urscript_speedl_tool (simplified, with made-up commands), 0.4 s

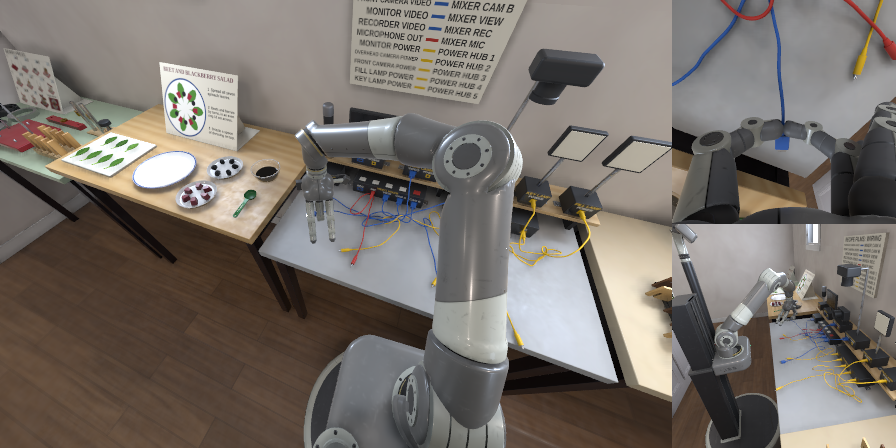R -58 626 538, -1 100 -4, 14 -4 -99, 0, tips 0 -13 158, 30 119 162, 0 9 160, -30 115 165. Base. Head 16 52. Camera 700, 0 79 62, 100 0 0

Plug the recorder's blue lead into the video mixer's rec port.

speedl(in_tool([0.102, -0.071, -0.003, 0.05, -0.14, 1.44]), a=5)
rq_move(255)
set_thumb([0.000, 0.000, 0.000])
set_index([0.000, 0.000, 0.000])
set_middle([0.000, 0.000, 0.000])
set_ring([0.000, 0.005, -0.003])
set_base([0.000, 0.000, 0.000])
set_head([0.00, 0.00])
